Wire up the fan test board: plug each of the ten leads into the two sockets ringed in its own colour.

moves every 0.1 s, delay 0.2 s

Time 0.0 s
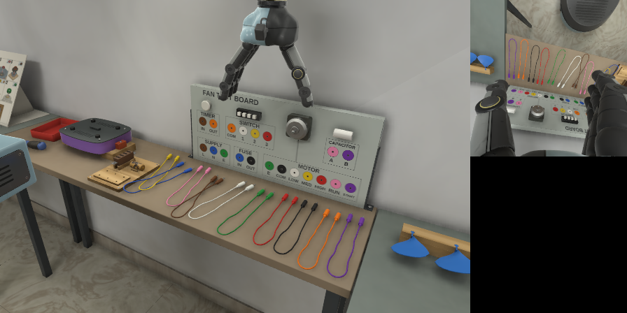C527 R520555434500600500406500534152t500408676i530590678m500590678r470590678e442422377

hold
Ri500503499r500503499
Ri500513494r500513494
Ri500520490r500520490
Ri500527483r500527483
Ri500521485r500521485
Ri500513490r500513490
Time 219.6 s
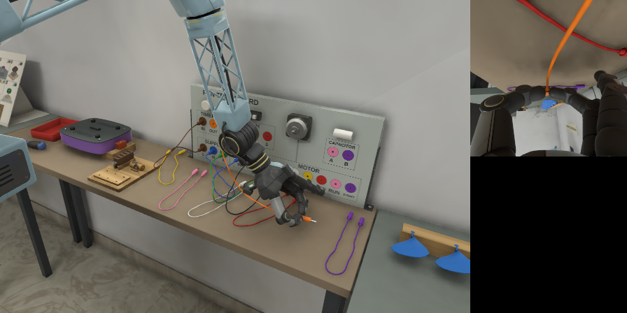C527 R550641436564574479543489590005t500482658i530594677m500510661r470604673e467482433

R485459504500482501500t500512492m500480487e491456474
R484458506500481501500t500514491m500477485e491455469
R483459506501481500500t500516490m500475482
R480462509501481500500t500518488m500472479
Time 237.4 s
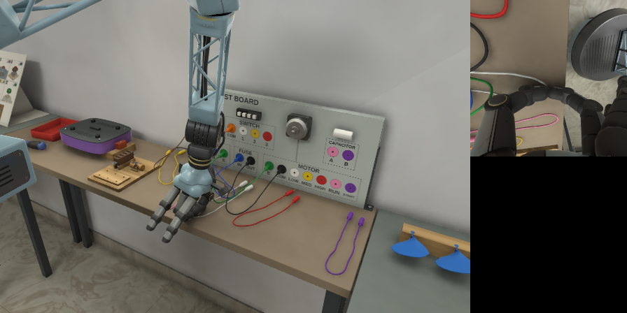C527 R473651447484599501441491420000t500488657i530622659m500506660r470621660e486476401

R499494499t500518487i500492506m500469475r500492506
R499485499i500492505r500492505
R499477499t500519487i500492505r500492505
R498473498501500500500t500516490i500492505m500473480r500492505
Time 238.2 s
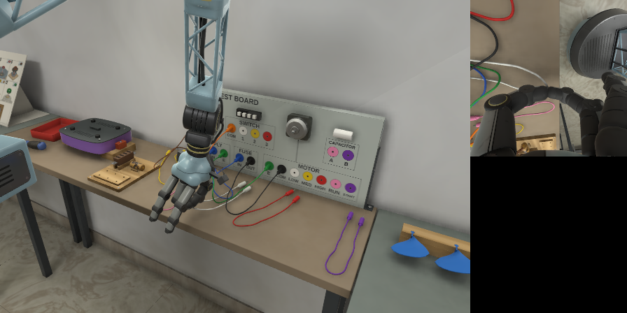C527 R472640446484599502440492420000t500488658i530604672m500506661r470603673e484467394

R498464496t500515491i500496502m500476482e495479466
R500463496501501501500t500517489m500473479e496481464
R501462497501502502500t500518487m500471476r500498501e493480466
R502460497502503502500t500520486m500468473e489478468
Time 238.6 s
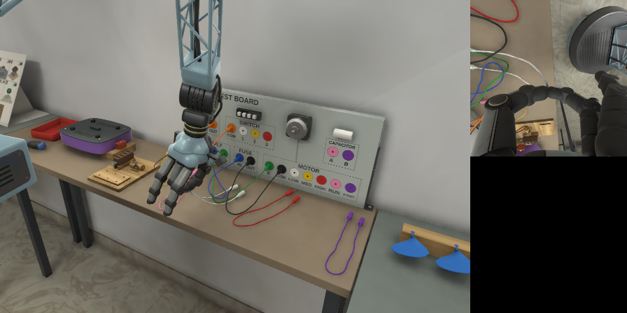C527 R471625445483598505439493421000t500488658i530595676m500506661r470597676e480457383

R503459497e490481465
R505459497502502501500e494486460
R505460497502502501500e492487463
R505460497502503502500
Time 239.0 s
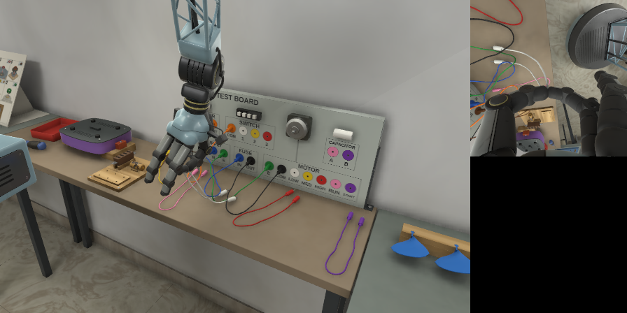C527 R472608444482598507437494423000t500488658i530594677m500506662r470595677e476448370

R503460498502503502500e487487469
R504460498e490491466
R505460497502502501500e490492468
R505461498502503501500e492494468
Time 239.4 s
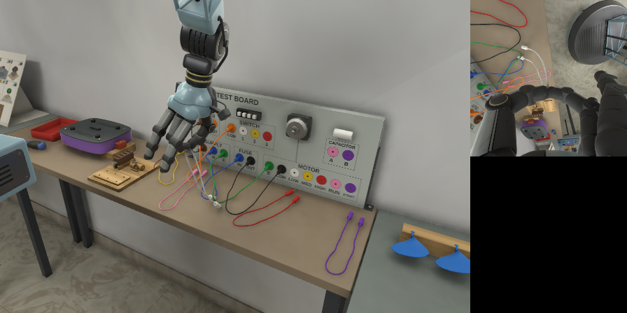C527 R473592443481598510434495425000t500488658i530594677m500506662r470595677e471441356

R503465499e495498471
R503473499501502501500
R503485499
R501495500
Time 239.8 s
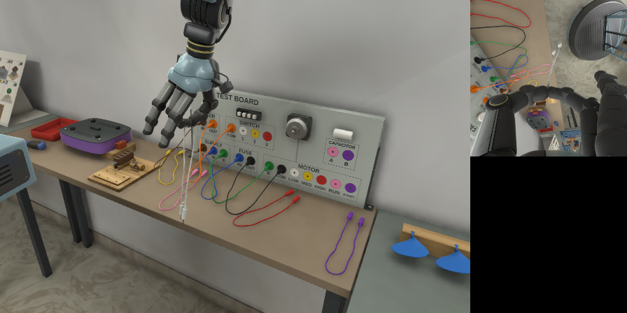C527 R475576442481597513432497427000t500488658i530594677m500506662r470595677e467438343

hold
hold
hold
hold
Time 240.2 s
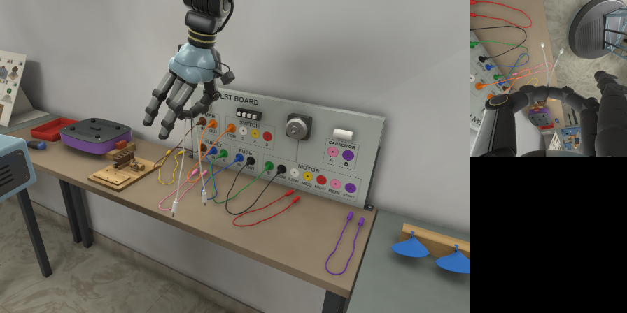C527 R476572442481597514431496428000t500488658i530594677m500506662r470595677e466438340

hold
hold
hold
hold
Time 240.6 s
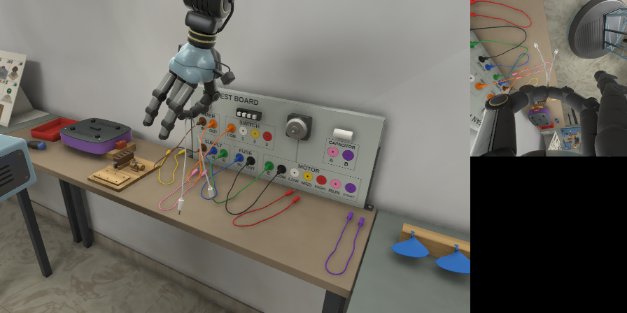C527 R476572442480597514431496428000t500488658i530594677m500506662r470595677e466438340

hold
hold
hold
hold
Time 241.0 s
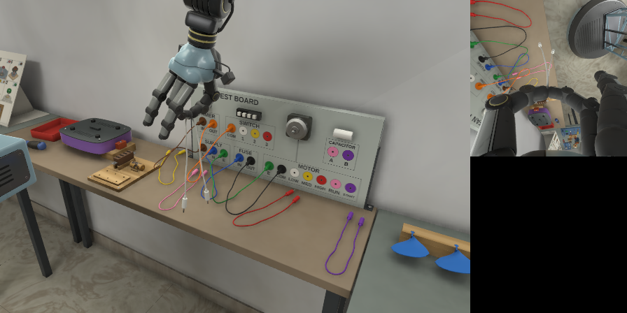C527 R476572442480597514431496428000t500488658i530594677m500506662r470595677e466438340

hold
hold
hold
hold
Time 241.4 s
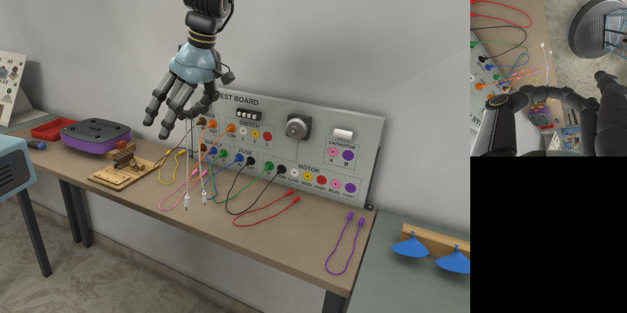C527 R476572442480597514431496428000t500488658i530594677m500506662r470595677e466438340

hold
hold
hold
hold
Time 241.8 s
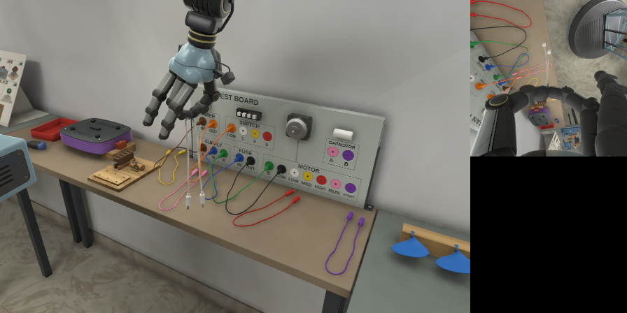C527 R476572442480597514431496428000t500488658i530594677m500506662r470595677e466438340

hold
hold
hold
hold
